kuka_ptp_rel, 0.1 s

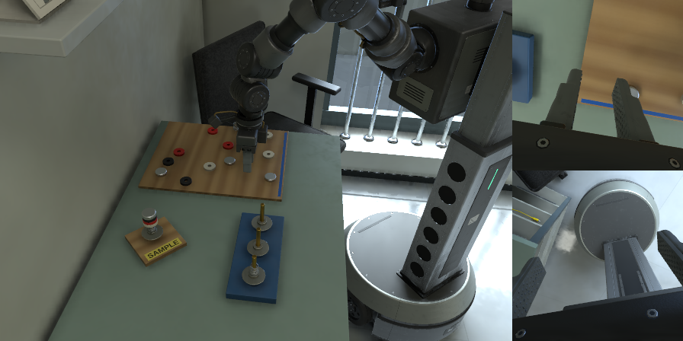R joints 140 -5 -93 112 -60 42 -142, 312 55 1075, 0 0 -100, 0 -100 0, 110. L joints 17 133 -73 117 -30 18 -37, 130 669 890, -1 0 -100, 77 -63 -1, 31. Torso joints 637. Base. Camera -642 1152 1616, 64 -42 -64, -53 -85 2

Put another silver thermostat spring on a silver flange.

L: PTP_REL {A1 -2.06, A2 -1.60, A3 4.65, A4 0.96, A5 -1.52, A6 -1.41, A7 3.42}
